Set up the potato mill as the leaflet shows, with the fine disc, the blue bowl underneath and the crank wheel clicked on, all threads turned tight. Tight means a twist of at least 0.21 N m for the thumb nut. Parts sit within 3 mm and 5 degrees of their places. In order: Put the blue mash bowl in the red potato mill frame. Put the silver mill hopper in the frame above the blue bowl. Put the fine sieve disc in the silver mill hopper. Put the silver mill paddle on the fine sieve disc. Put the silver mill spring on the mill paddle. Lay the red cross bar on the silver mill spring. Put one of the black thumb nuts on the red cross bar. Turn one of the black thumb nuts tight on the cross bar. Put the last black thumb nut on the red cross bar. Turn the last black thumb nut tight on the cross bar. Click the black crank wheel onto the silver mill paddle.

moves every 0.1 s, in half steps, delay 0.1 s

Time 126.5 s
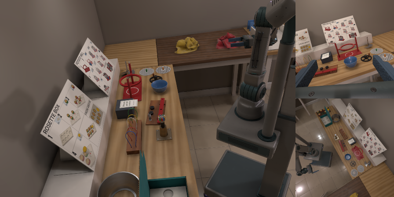C535 R607663605402507516517517597110e628606537

hold
R500496500
R500484500e500484500
R500468500e501468502
R500454500e500456500
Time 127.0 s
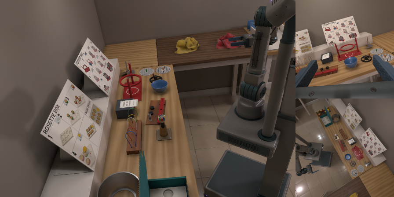C535 R606660605402507516517517597110e627605537

R500446500e495454496
R500446500e495454496
R500452500e499456498
R500458500e501458502
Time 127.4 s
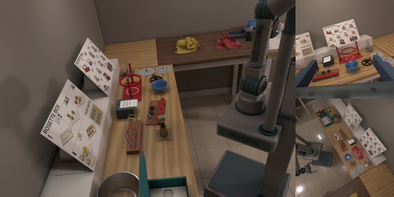C535 R606650605402507516517517597110e627595536

R500458500e501458502
R499458498e500456500
R500456500e500456500
R500458500e501456502
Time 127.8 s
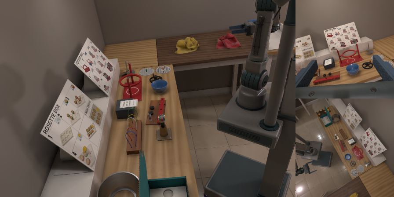C535 R607641605402507516517517597110e627586536

R500464500e505456504
R500476500e508464507
hold
hold
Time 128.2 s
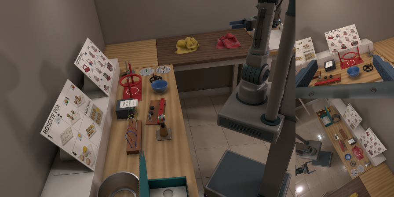C535 R607635605402507516517517597110e627578537

hold
hold
hold
B500500499
B502500493
